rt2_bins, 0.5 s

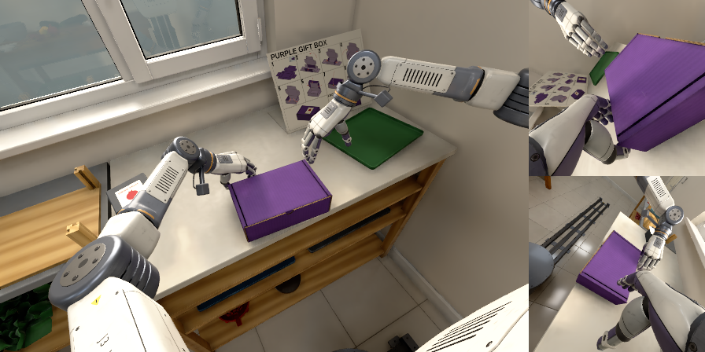R 558 -169 989, -5 -15 -99, 13 98 -15, 96, tips 15 -11 123, 21 104 125, 4 105 126, -13 106 122, -28 104 103. L 660 72 892, 14 -14 -98, 6 99 -14, 50, tips 15 -14 124, 21 -80 125, 4 -79 125, -12 -80 122, -28 -82 109. Base. Camera 157 179 1440, 65 -24 -72, -43 -90 -9

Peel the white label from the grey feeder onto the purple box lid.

0 128 127 129 129 128 130 0 128 128 128 128 128 128 128 128 128 128 128 128 128 128 128 129 129 139 126 129 137 150 128 120 128 128 135 128 127 135 128 128 136 128 128 136 128 128 128 128
